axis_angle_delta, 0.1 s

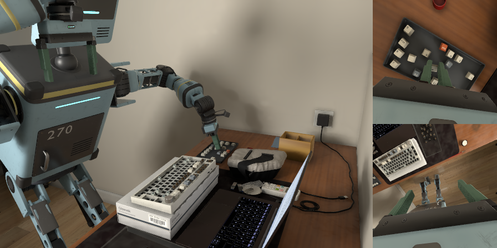R 400 -149 1216, 1 0 -100, 0 -100 0, 110. L 377 561 777, 27 13 -95, 44 -90 0, 16. Base. Camera 1073 -561 1319, -59 75 -31, 79 61 -2

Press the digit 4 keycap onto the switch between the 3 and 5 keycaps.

right position: 0.0 0.0 0.0
left position: 0.5 -1.3 2.4; rotation: 0.03 0.21 -0.98 5.2; gripper: 1.4
base: 0.0 0.0 0.0
